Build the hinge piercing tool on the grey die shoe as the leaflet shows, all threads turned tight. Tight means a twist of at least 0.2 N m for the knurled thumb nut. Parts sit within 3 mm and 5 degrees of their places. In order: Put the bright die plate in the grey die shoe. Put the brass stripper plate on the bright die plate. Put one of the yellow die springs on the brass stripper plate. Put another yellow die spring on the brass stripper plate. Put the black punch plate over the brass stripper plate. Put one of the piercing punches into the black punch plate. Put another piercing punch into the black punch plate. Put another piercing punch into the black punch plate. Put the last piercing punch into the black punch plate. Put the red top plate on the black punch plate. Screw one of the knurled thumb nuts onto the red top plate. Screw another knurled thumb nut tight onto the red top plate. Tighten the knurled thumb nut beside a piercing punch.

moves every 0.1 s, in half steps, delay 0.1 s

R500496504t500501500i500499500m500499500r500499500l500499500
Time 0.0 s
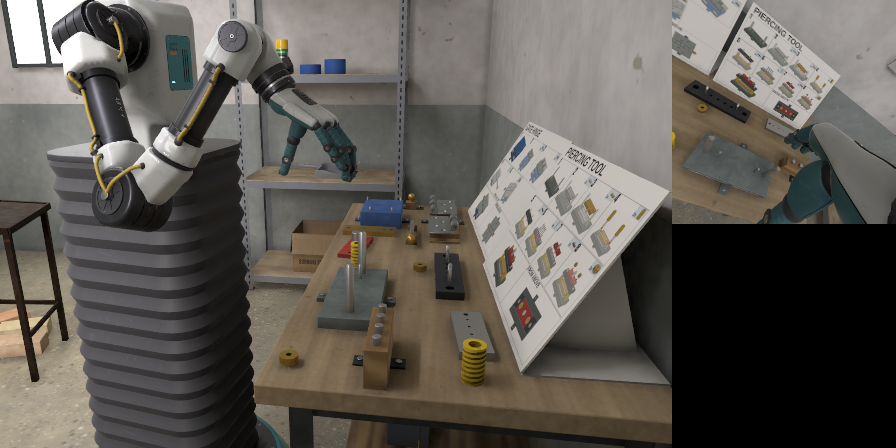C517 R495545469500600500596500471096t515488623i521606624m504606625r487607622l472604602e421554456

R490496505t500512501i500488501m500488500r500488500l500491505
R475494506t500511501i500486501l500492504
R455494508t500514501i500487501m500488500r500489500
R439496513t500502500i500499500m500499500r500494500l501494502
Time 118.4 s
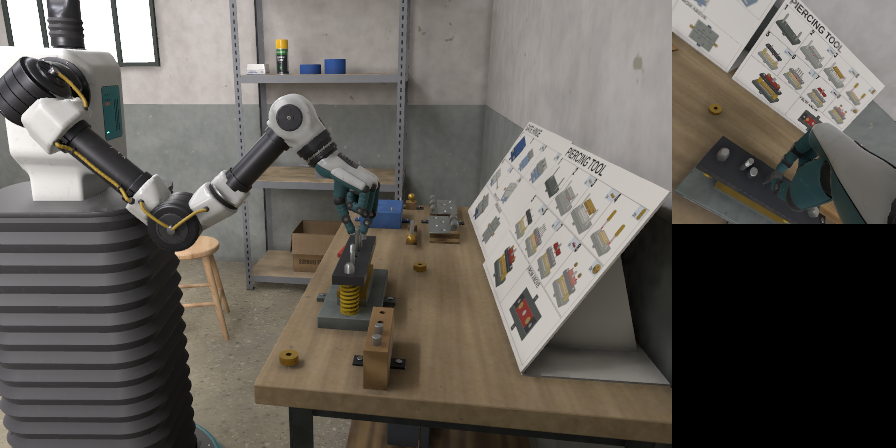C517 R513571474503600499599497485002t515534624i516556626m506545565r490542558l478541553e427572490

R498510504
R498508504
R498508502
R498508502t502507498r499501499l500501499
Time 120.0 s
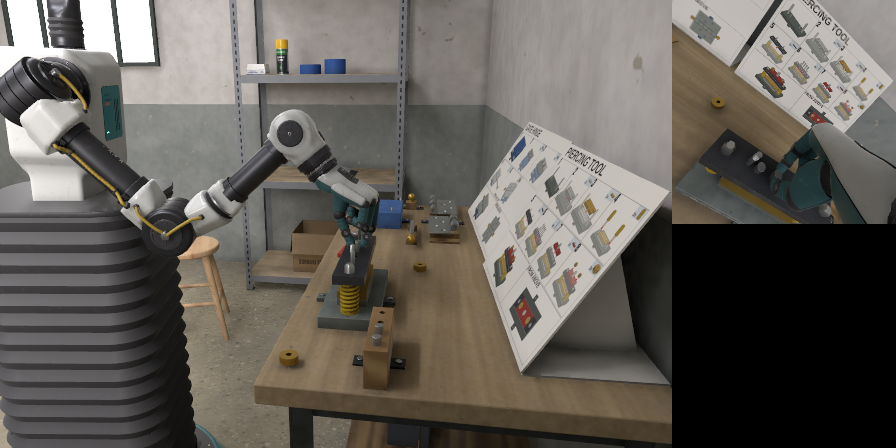C517 R513577474503600499599497485002t516534624i516556626m506545565r490542557l478542552e424575490

hold
hold
R498498500
R498498498
R498498500
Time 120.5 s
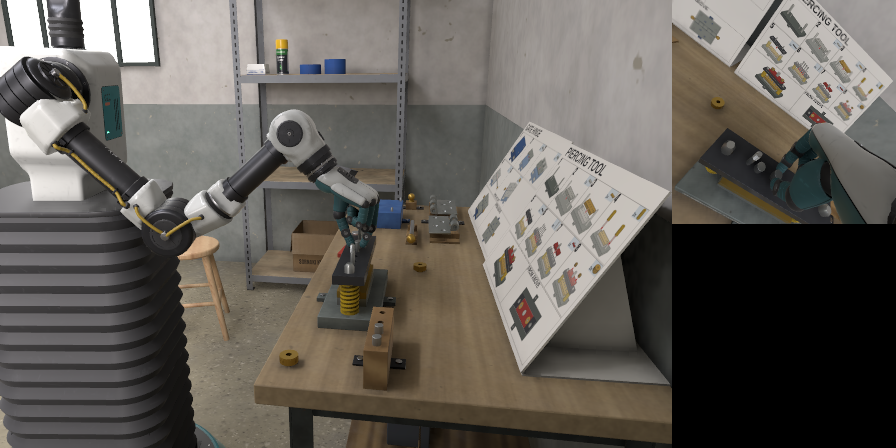C517 R513578474503600499599497485002t516534624i516556626m506545565r490542557l478542552e424575490

R498498504
R497498508
R497496508
R499496508
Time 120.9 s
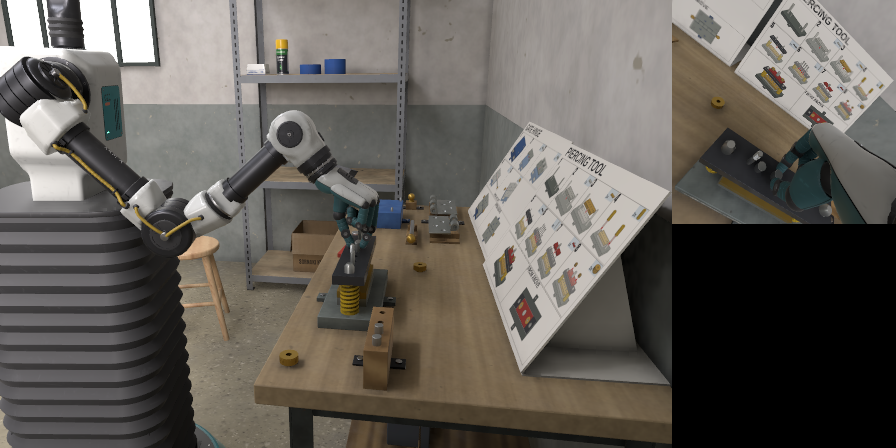C517 R513578474503600499599497485002t516534624i516557626m506545565r490542557l478542552e424575490

R499496508
R495496506
R492496503502500500500
R494496501
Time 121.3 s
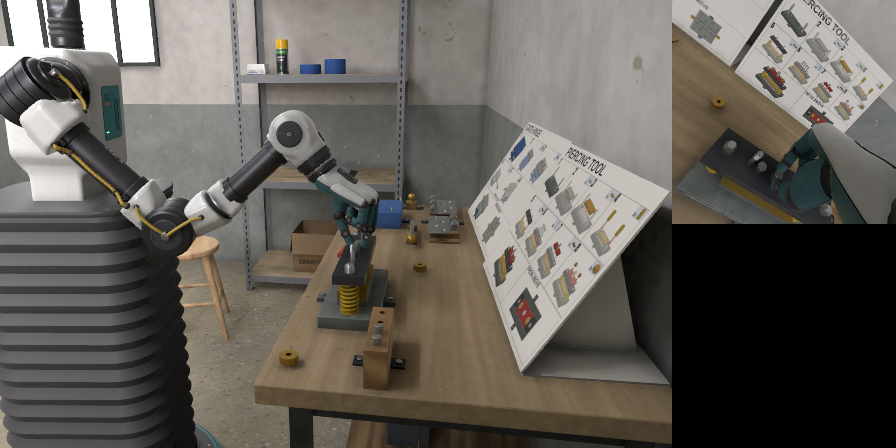C517 R512578474503600499599497485002t515534624i516557626m506545565r490542557l478542552e424575491

R500496502
R502496502
R504496502
R504496502
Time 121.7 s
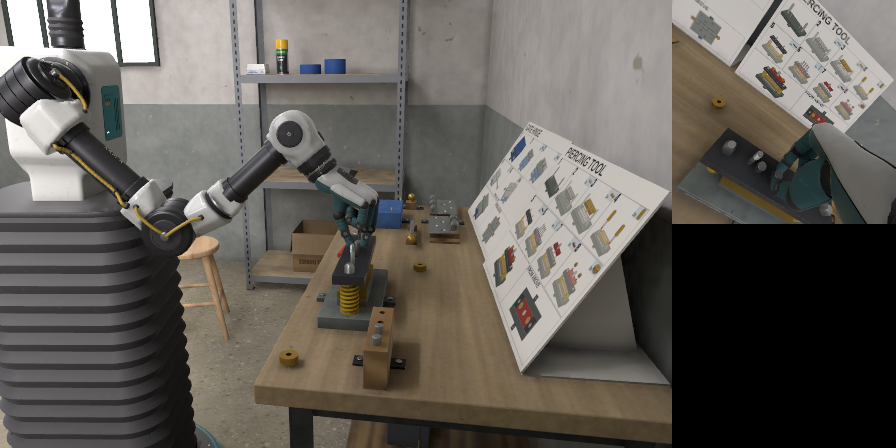C517 R513578474502600500599498485002t515534624i516557626m506545565r490542557l478542552e424575490

R504496502
R498496502
R496496504
R494496503
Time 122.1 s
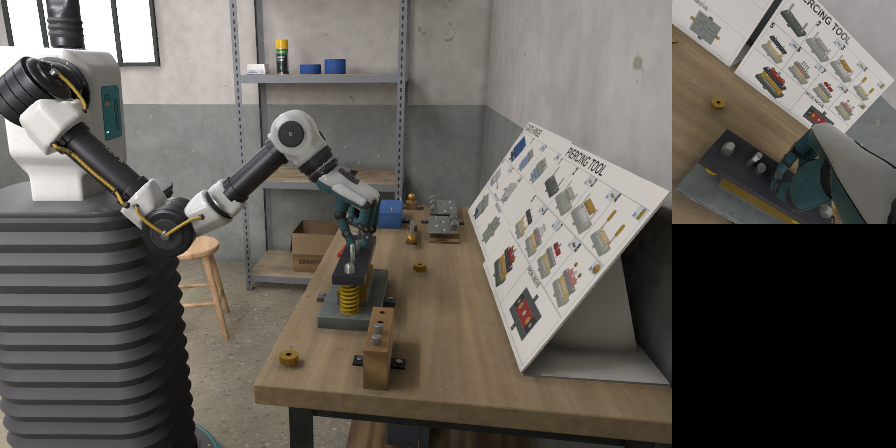C517 R513578474503600500599498485002t515534624i516556626m506545565r490542557l478542552e425575490

hold
hold
hold
R498498502
R498502502
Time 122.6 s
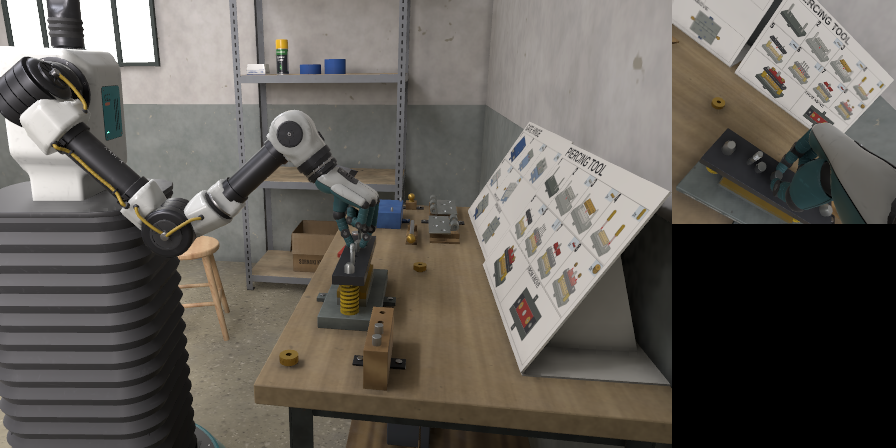C517 R513578474503600500599498485002t515534624i516556626m506545565r490542557l478542552e424575490

R498504502
R498504502
hold
hold
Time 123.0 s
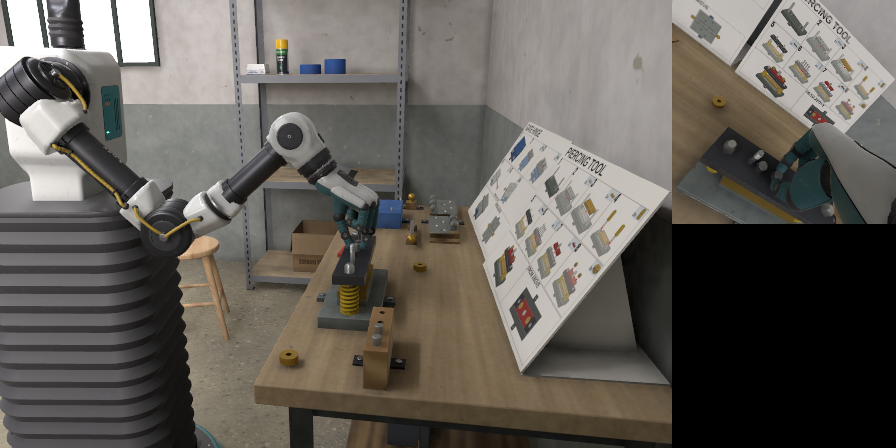C517 R513579474503600500599497485002t515534624i516556626m506545565r490542557l478542552e424576490

hold
Rt500505499i501494498
Rt500502499i500498499
Rt500499500i500501500
Rt500497500i499503500
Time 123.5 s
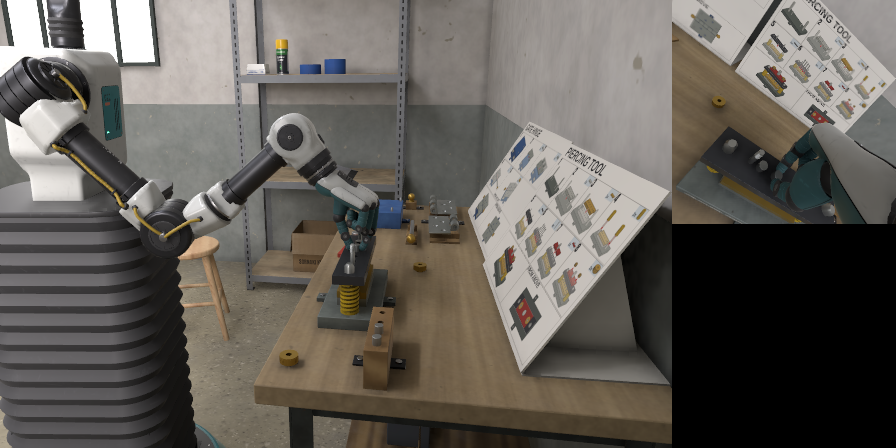C517 R513579474503600500599497485003t515533624i516556626m506545565r490542557l478542552e424576490

Rt500495500i499505500
Rt500492500i499510499m500500502r500500503l500499502
Rt500497500i499508500m500499506r500499504l501497503
Ri500505500m500499505l500499503
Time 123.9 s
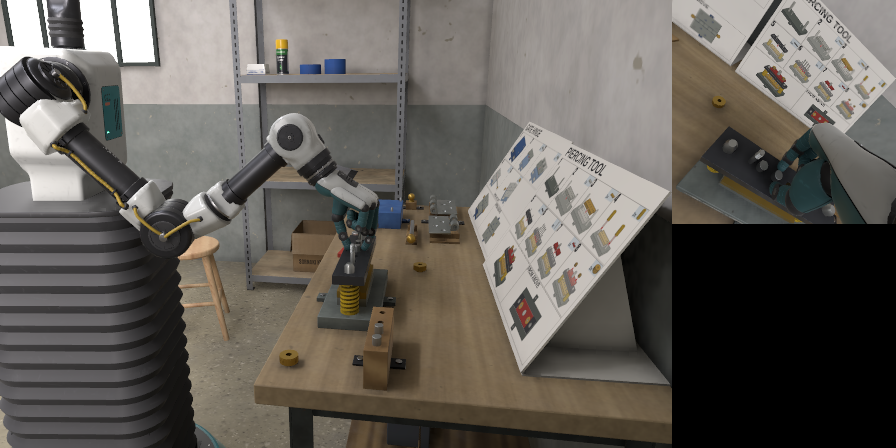C517 R513579474503600500599498485011t515528624i515562626m506545565r490542557l478541552e424576490

Ri500501500m500501504r501497504
Rm500500502r500498504l500500502
R498494502i500499500m500500502
Rm500500502r500500502
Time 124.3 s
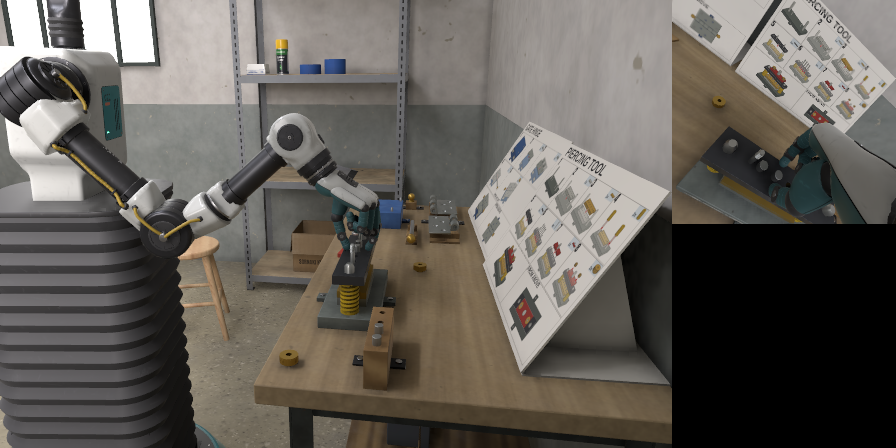C517 R513579474503600500599498485014t515527624i515567625m506545571r490539563l478540556e424576490

R500490502m500500502l501500502
R498478502r500501501
R498460502r500501501
R499434492m500499501l500500501
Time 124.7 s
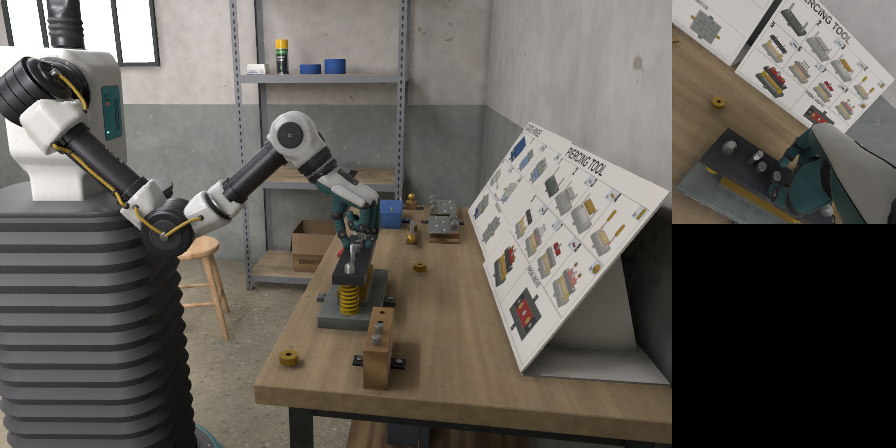C517 R513577474502600500599498485013t515527624i515566626m506544573r490540565l479539558e424575490

R500422476l500500501
R505440442500500502500
R506474410
R508506390
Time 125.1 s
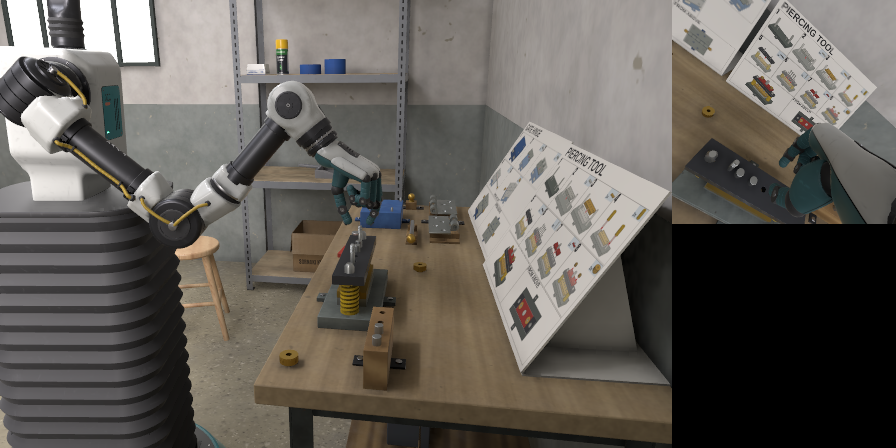C517 R513565468502600500599498485013t515527624i515566626m507543574r490540566l479539559e431569484

R508522388
R508530390500500500500
R507530394
R507530394500500500500
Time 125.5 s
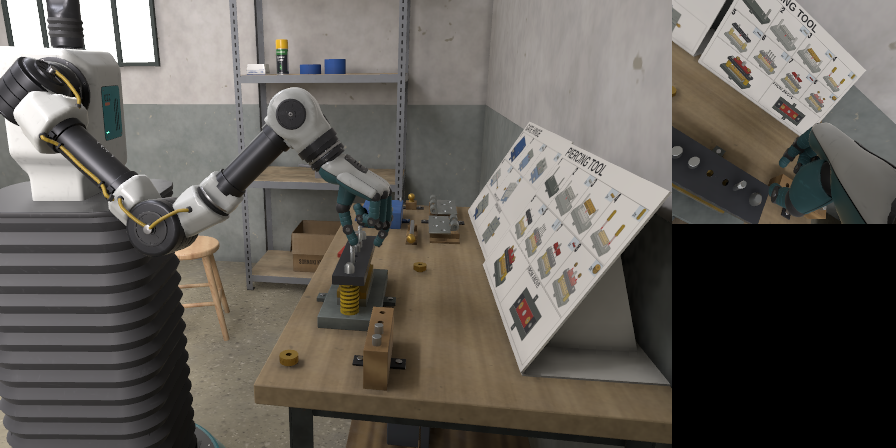C517 R515569445501600500599499485013t515527624i515566626m507543574r490540566l479539559e428567464

R507530396
R507528400
R506526412498502500500
R503524438
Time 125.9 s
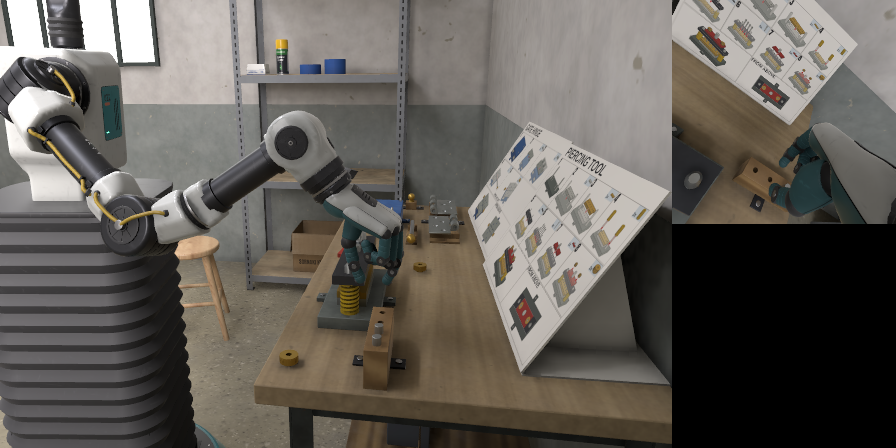C517 R517576424500600501599500485013t515527624i515566626m507543574r490540566l479539559e425562450

R501518464
R499510488
R498500498
hold
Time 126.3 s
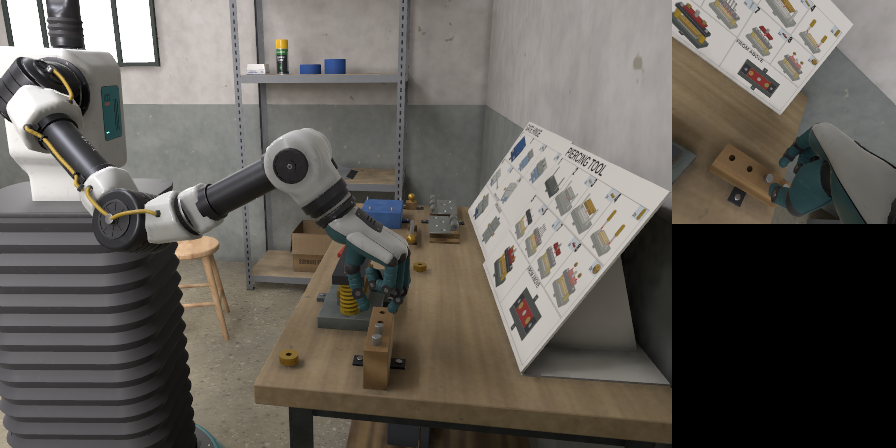C517 R518580414500600500599500484013t515527624i515566626m507543574r490540566l479539559e425560446

hold
R498508502t500501500i500499500
R498518502500498500500
R498524504
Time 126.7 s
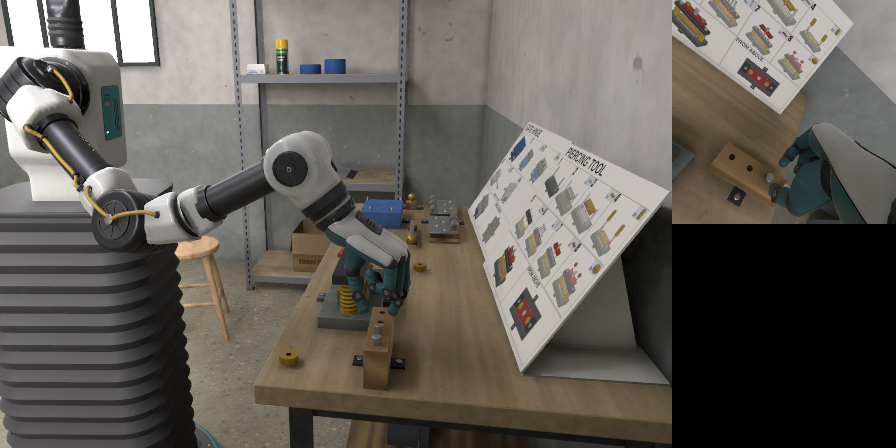C517 R518582414500600500599500484012t515528624i515566626m507543574r490540566l479539559e425560446

R498522504
R498520504
R498514502
R498506502
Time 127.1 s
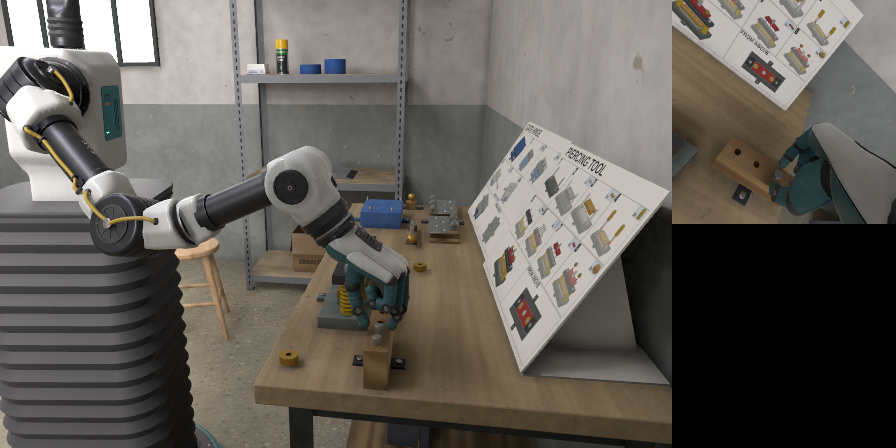C517 R518587414500600500599500485011t515528624i515565626m507543574r490540566l479539559e424562447

R498500502
hold
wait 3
Rt500504500i500495500
hold
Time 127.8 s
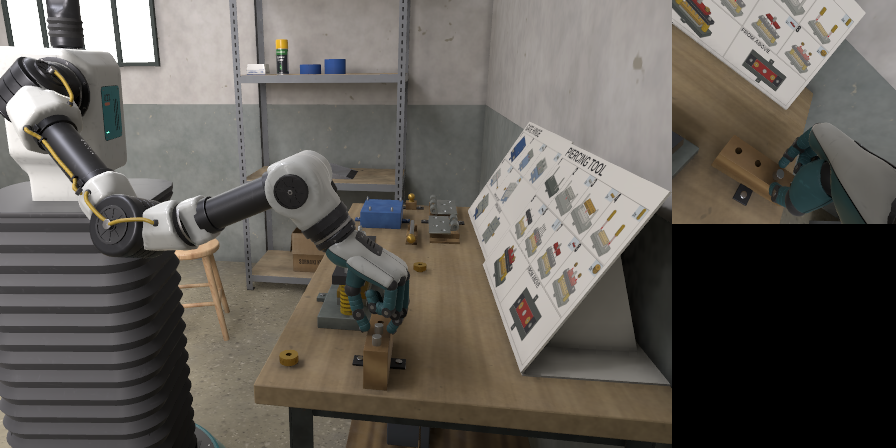C517 R518588414500600500599500485011t515528624i515565626m507543574r490540566l479539559e423562447

Rt500504500i500494500
Rt500504500i500499500
Rt500504500
Rt500504500
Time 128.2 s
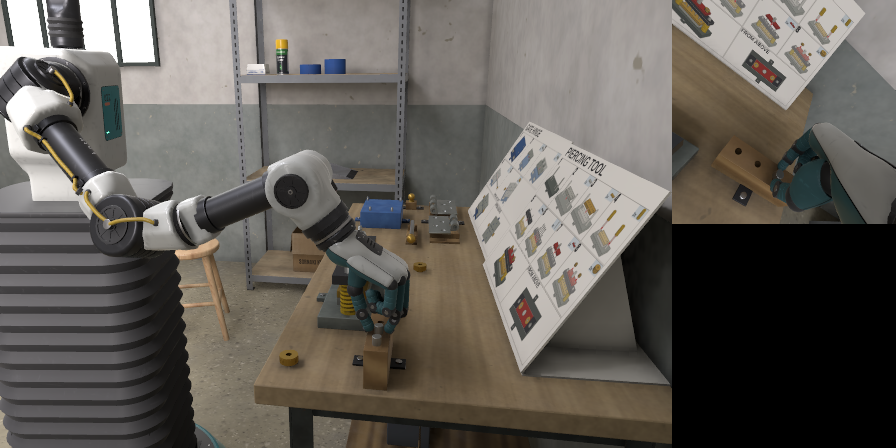C517 R518588414500600500599500485005t515533624i515561626m507543574r490540566l479539559e424562447

Rt500504500
Rt499500500i501497499
Rt500504498i501492498m500500499r500500499l500500499
Rt500506497i501490497m500500497r500500497l500500497
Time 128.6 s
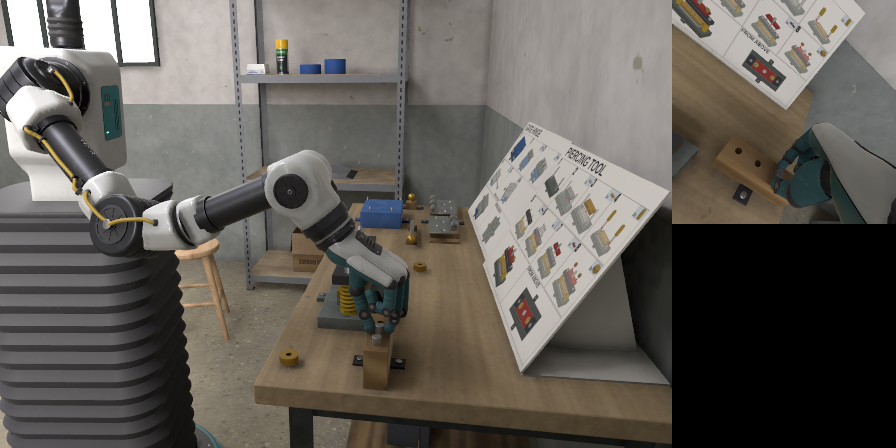C517 R518588414500600500599500485002t515536625i516561626m507543574r490540566l479539559e423562447

R498494502t501507498i501493498l501500497
R498480502m500500497r500500497
R498464502t501507498m500500497r500500497l501501498
R498450502m500500497l500500498
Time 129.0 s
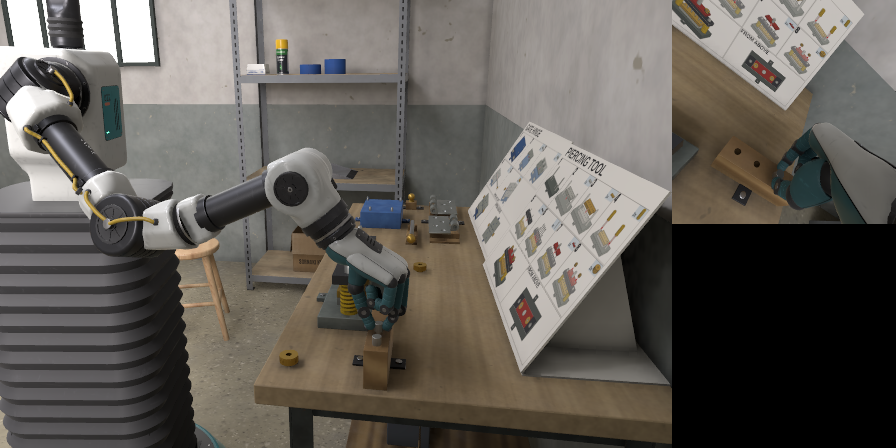C517 R518586414500600500599500485000t515536624i516559625m507543571r490540562l479539556e424562447

R498442504m500500497r500500497l500500498
R497424508m500500497l500500498
R497412516
R495406536m500500497r500501498l500501499
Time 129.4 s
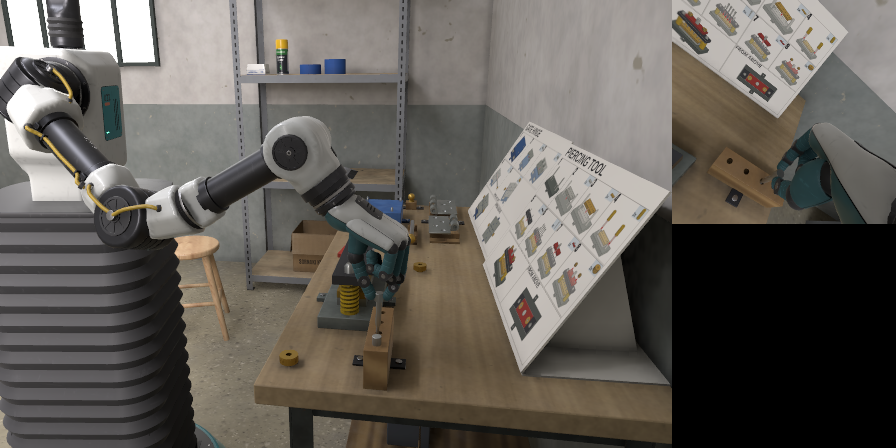C517 R518574415500600500599500485000t515536624i516559625m507544567r490540559l479540553e426558446

R491414559
R489434583
R486454595m500501500r499502499l500501499
R485468603
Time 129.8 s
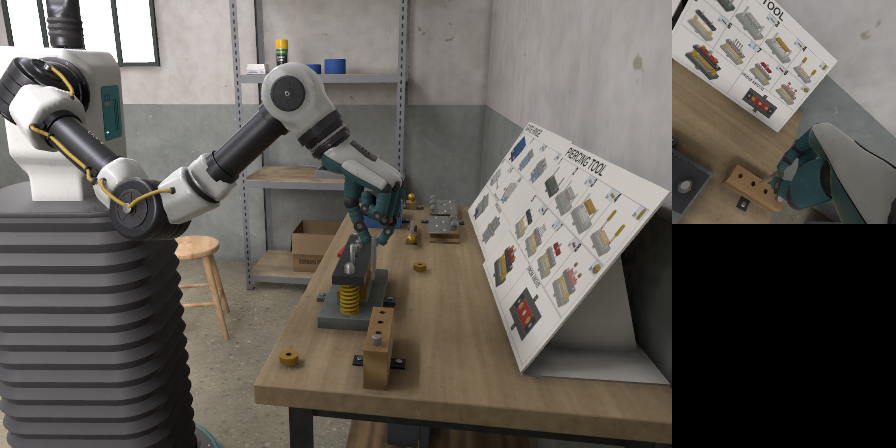C517 R517560425501600500599499485000t515536624i516559625m507544564r490541558l478541553e431556450

R485474607
R487478607
R486482609
R485490607
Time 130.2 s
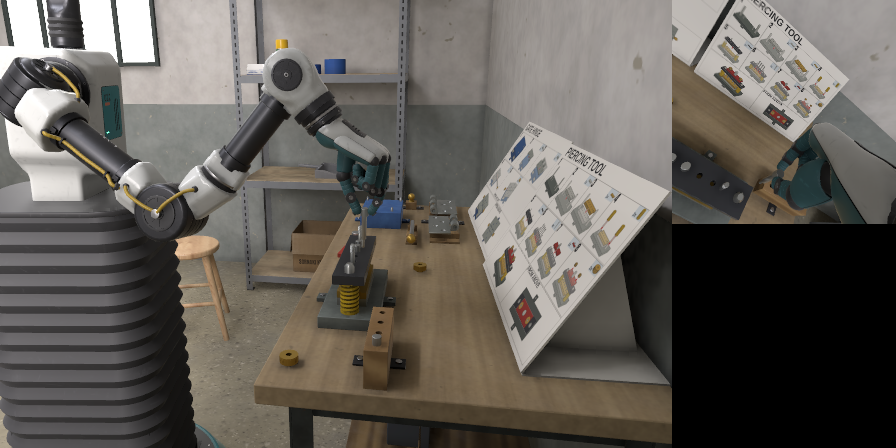C517 R514555446501600500599499485001t515536624i516559625m507545565r490543557l478542552e434560464

R485504603
R487530577
R492550547
R496552520
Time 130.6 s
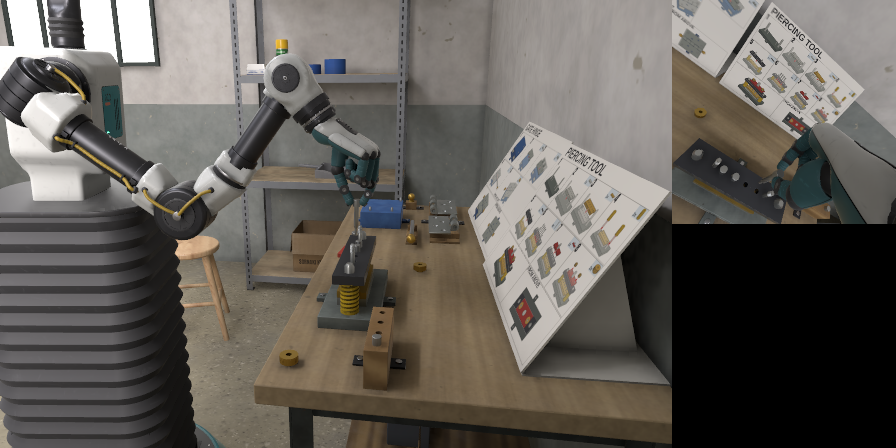C517 R511558466500600500599500485001t515536624i516559625m507545565r490543557l478542552e435564482

R497536506
R498518502
hold
R500496504500500500500
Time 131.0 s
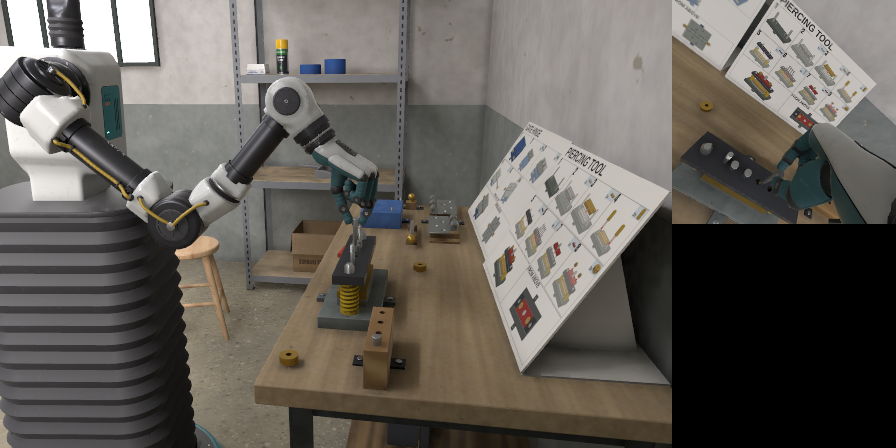C517 R511565467500600500599500485001t515536624i516559625m507545565r490543557l478542552e430569484

hold
hold
R496496502500500498500
R494498503499500492500
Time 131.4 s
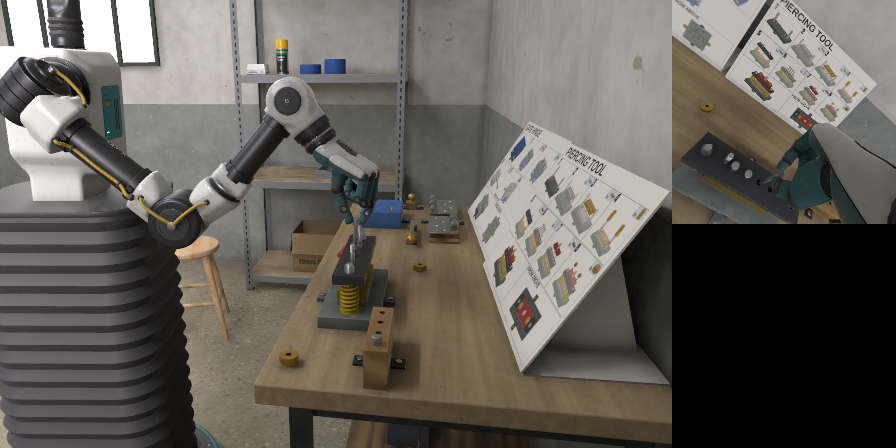C517 R512565468500600500599500485001t515536624i516559625m507545565r490543557l478542552e431569484

R493498505499500492500
R495500506
R498500504498500498500
R498502502
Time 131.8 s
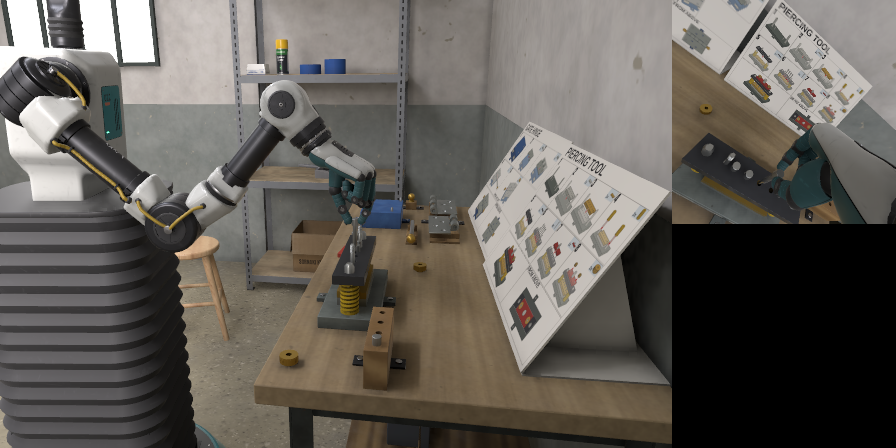C517 R511565468504600500599496485001t515536624i516559625m507545565r490543557l478542552e429571485

R498502502
R498502500
R498506502
R498508502
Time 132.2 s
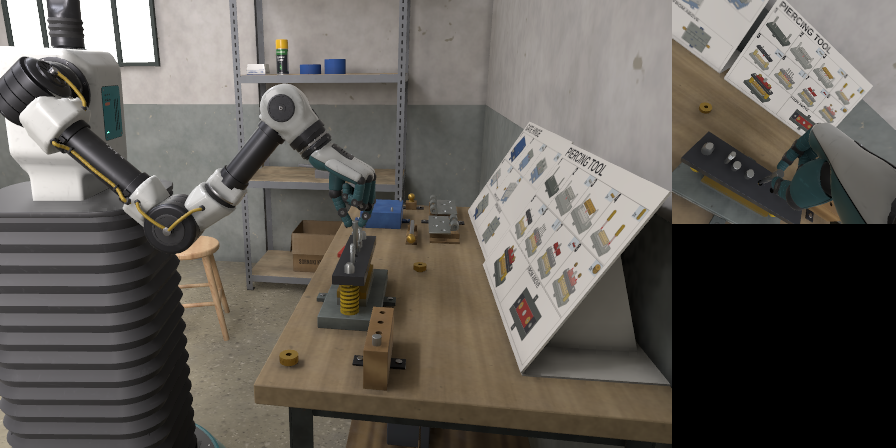C517 R511567468504600499599496485001t515536624i516559625m507545565r490543557l478542552e428572485

R498508502
R498508502
R498508502
R498508504
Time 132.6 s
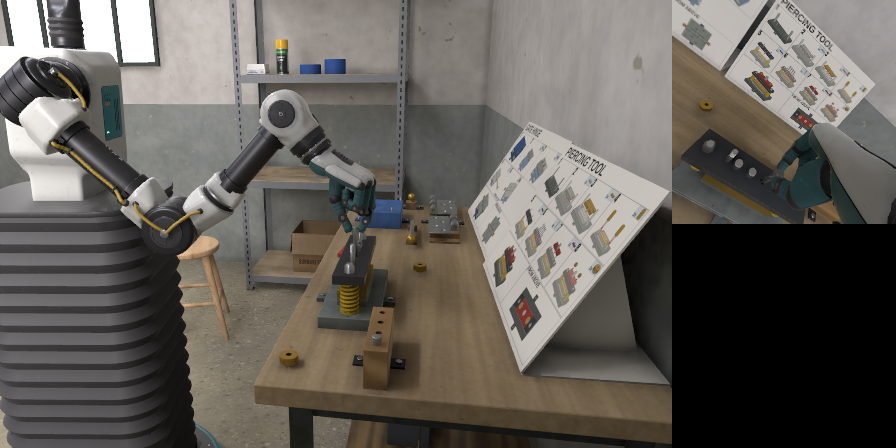C517 R511569468504600499599496485001t515536624i516559625m507545565r490543557l478542552e427573485

R498508502t502506498
R498508502
R498508502
R498508502
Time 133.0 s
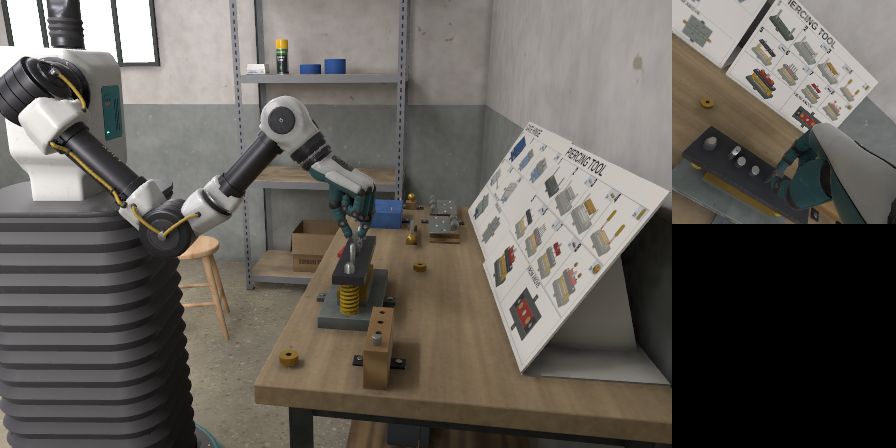C517 R511571468504600499599496485001t516536624i516559625m507545565r490543557l478542552e426574485

R498510502
R498510502
R498508502
R498508502
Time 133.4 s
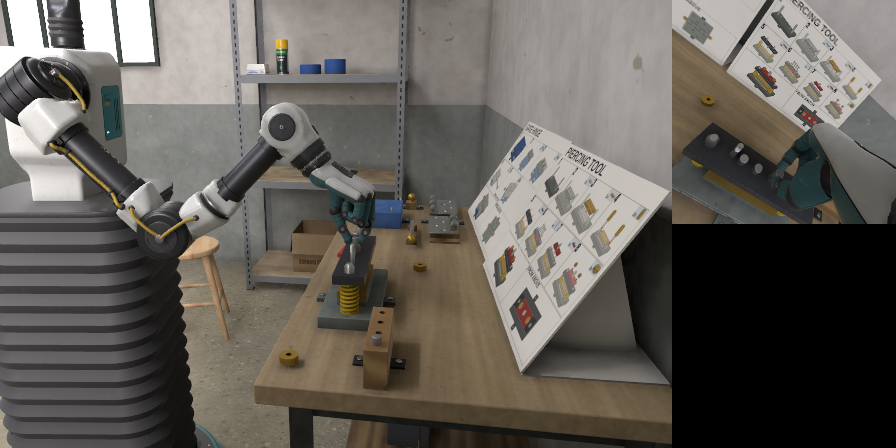C517 R511574468504600499599496485001t516536624i516559625m507545565r490543557l478542552e424575485

R498508504
R498508504
R498508502
R498506502
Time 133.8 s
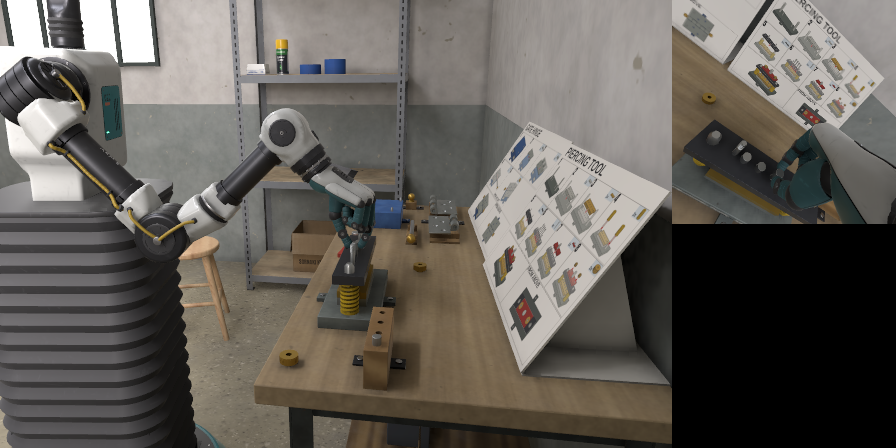C517 R511576468504600499599496485001t516536624i516559625m507545565r490543557l478542552e423576485

R498504502
R498502502
R498504502
R498506502
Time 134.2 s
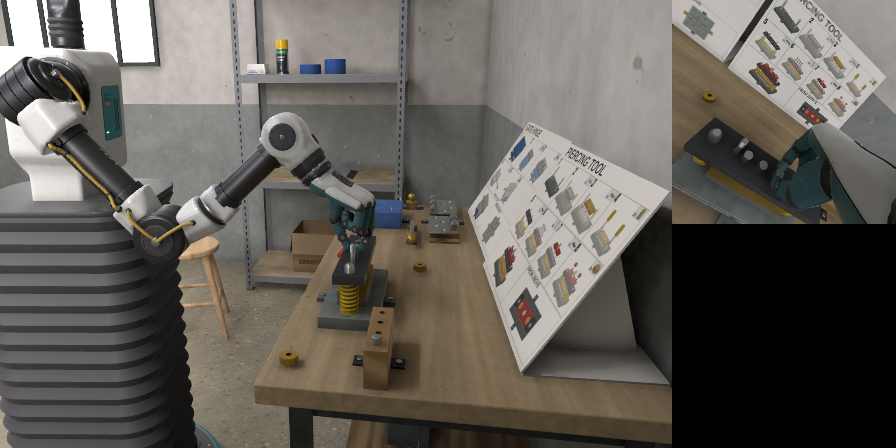C517 R511578468505600499599495485001t516536624i516559625m507545565r490543557l478542552e422577485

R498496502
hold
hold
hold
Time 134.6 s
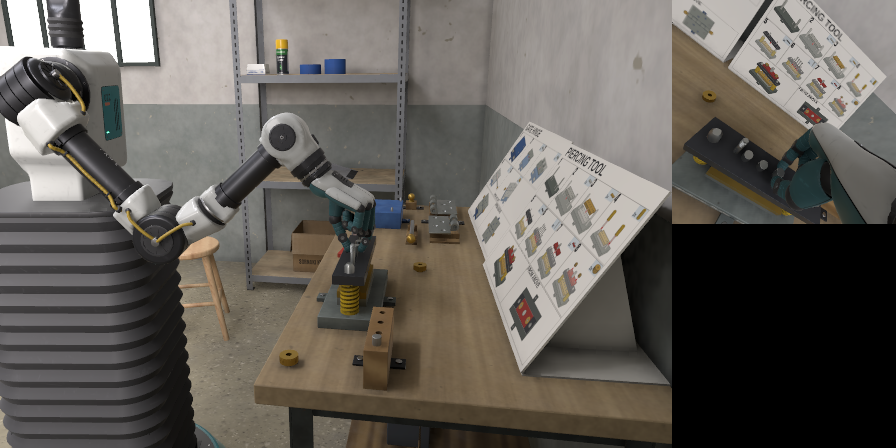C517 R511578468504600499599496485001t516536624i516559625m507545565r490543557l478542552e422577485

Rt500506499i501493498
hold
Rt499504500i500495499
R500498500t499503499i500496499m500500501r500499501l501499501
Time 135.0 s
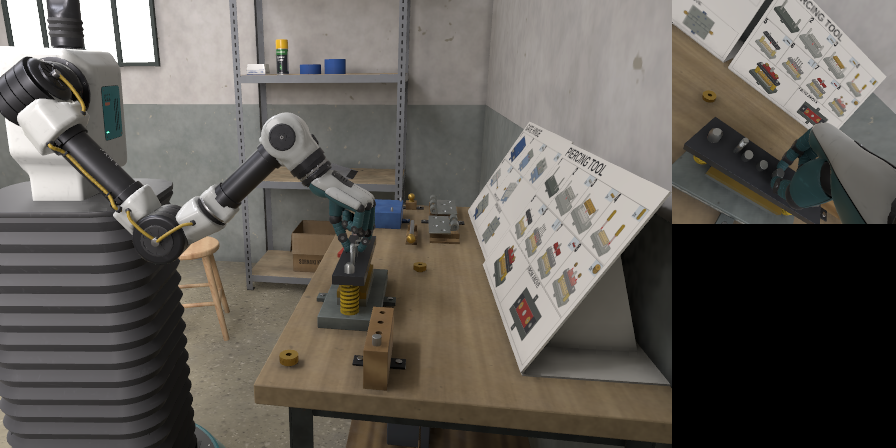C517 R511578468504600499599496485001t516536624i516559625m507545565r490543557l478542552e422577485

R500498498t500503499m500499502r500499502l501499502
R498498500r500499502
R498496504m500500502r500500502
R497496508
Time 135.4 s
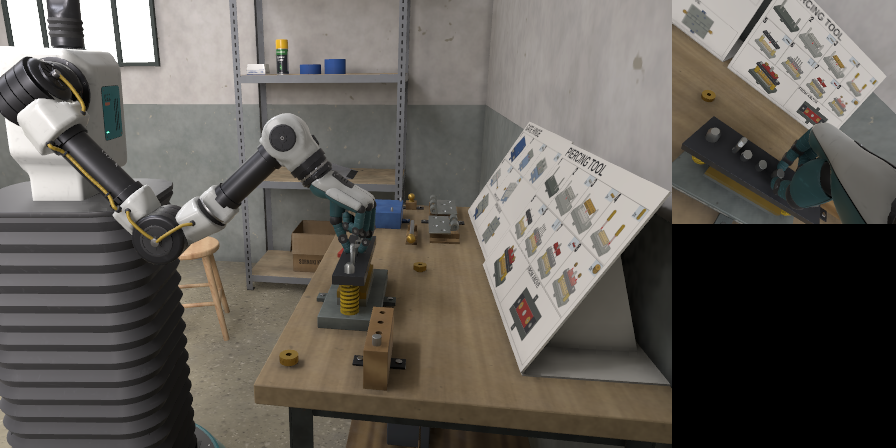C517 R511578468504600499599496485001t515535624i516559625m507544566r490541559l479541554e422577484

R499496508
R499496508
R499496508
R495496506
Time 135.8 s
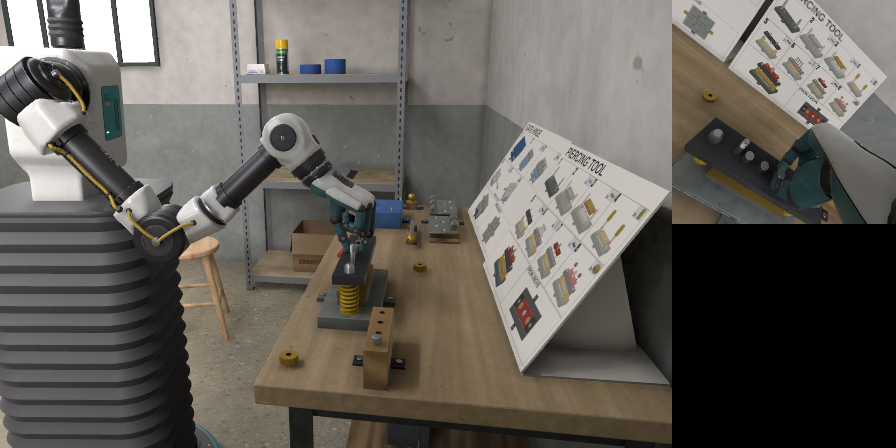C517 R511578468504600499599496485002t515535624i516559625m507544567r490542560l479541554e422577485

R492496501
R494496497
R498498498
R502496500i501495499l500500501
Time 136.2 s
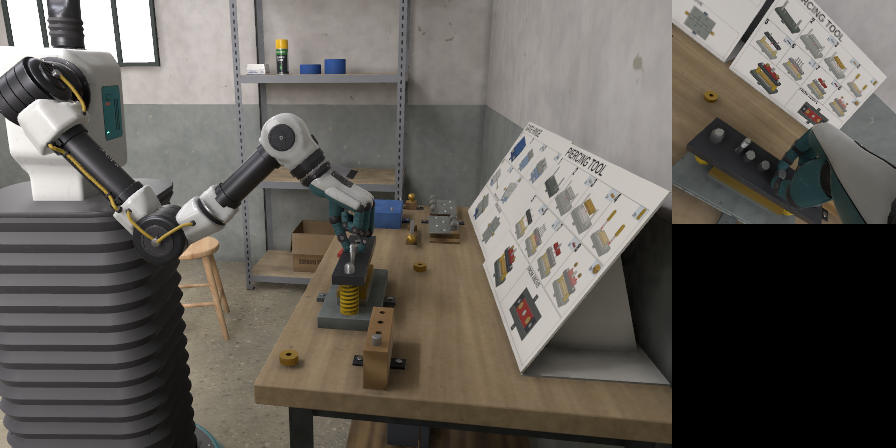C517 R511578469504600499599496485001t515536624i516560626m507544567r490542560l479541554e422577485

R502496500t500504499
R504496500
hold
hold
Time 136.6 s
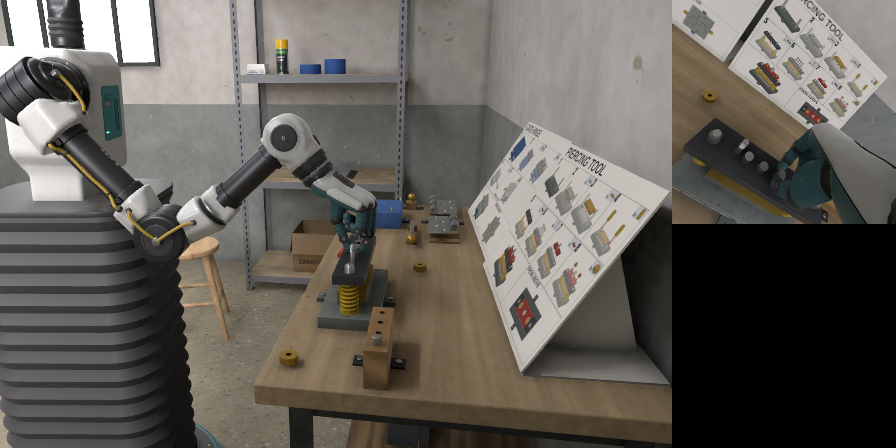C517 R512578468504600499599496485001t515535624i516559626m507544567r490542560l478541555e423577485

R496496502
R494496501
hold
hold
hold
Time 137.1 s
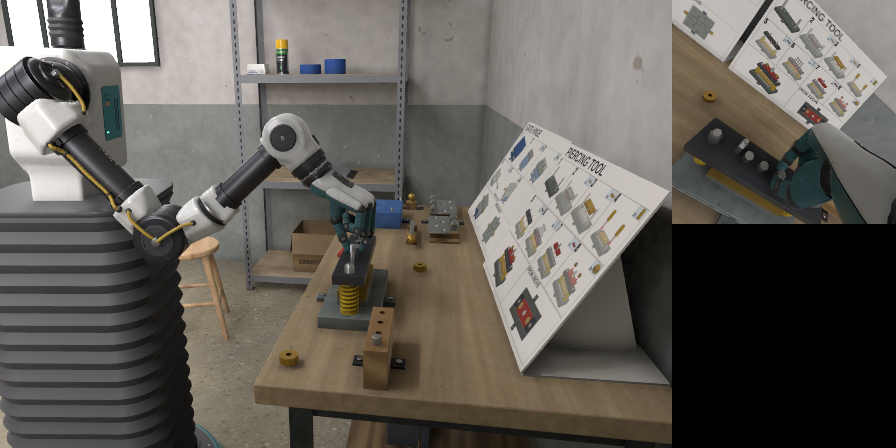C517 R511578468504600499599496485001t515535624i516559626m507544567r490542560l478541555e422577485

R498498502
R498502502
R498504502
hold
hold
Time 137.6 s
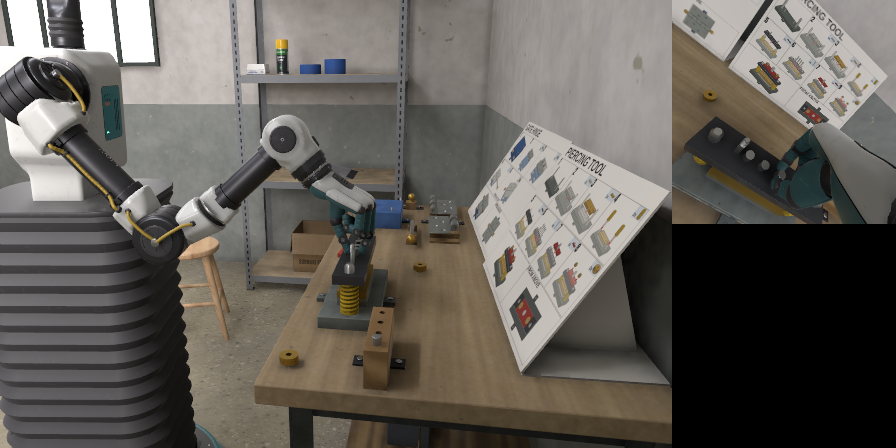C517 R511579468504600499599496485001t515535624i516559626m507544567r490542560l478541555e422577485

hold
Rt500503499i500498499
R498496502t500501500i500499500
Rt500498500i500502500
Rt500495500i500504500
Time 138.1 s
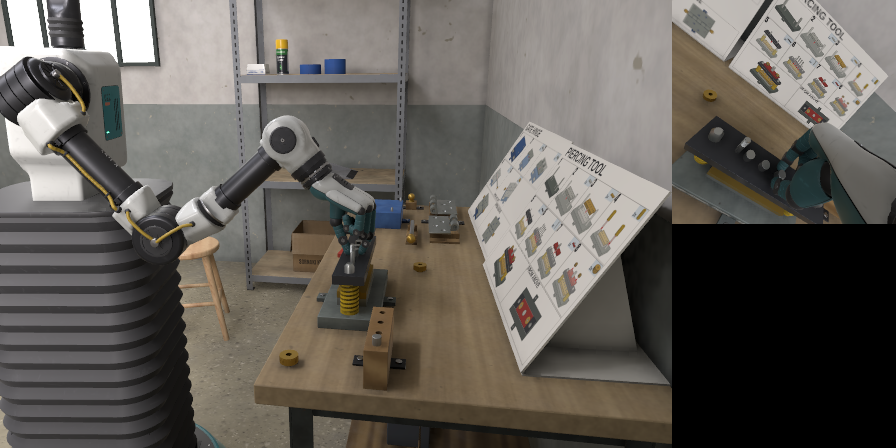C517 R511579468504600499599496485002t515535624i516559626m507544568r490542560l478541555e422577485

Rt500493500i500506500m500500501r500500501l500500501
Rt500494500i499505500m500499503r500500502l500499502
Rm500498504l501498503
Rm499499504r500500502l501499503
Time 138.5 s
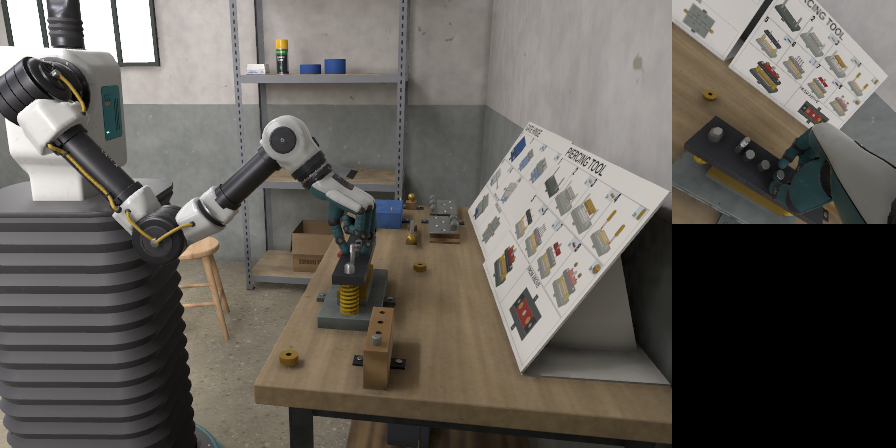C517 R511579468504600499599496485009t515530624i516564626m507544568r490542561l478541555e422577485

Rr500500502
Rm500500502r500500502l500500502
R498494502m500501502
Rt500501500r500499501
R498486502i500499500r500499501
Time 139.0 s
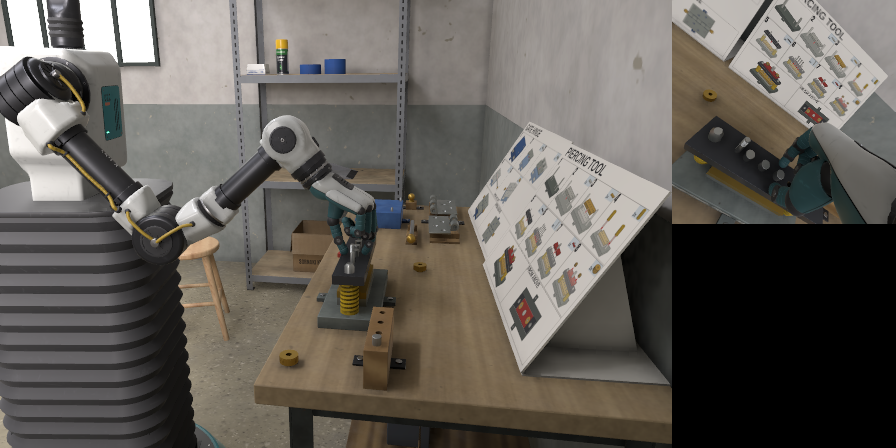C517 R511579468504600499599496485012t515528624i515566626m506543573r490542564l478539559e422577485

R498470502
R500450496r500499501
R501430484
R502434458t500499500
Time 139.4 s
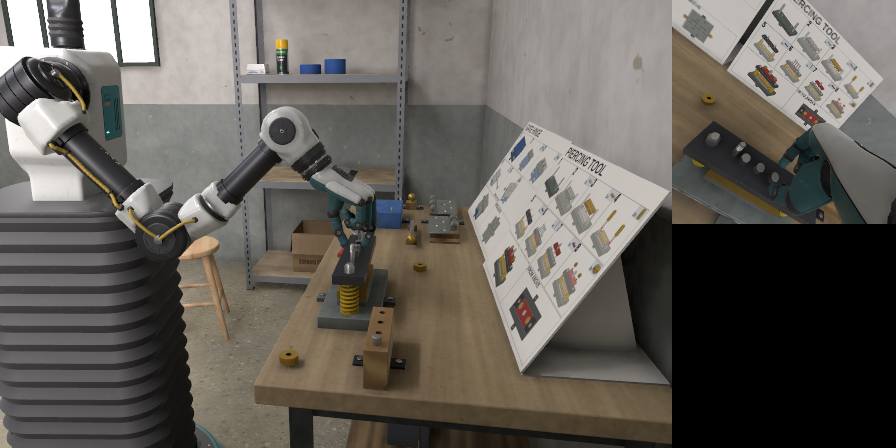C517 R511574468504600499599495485011t515529624i515565626m506544574r490540565l478539560e424575485

R505460424502500502500
R507496396
R508516388502500502500
R507526392500500502500
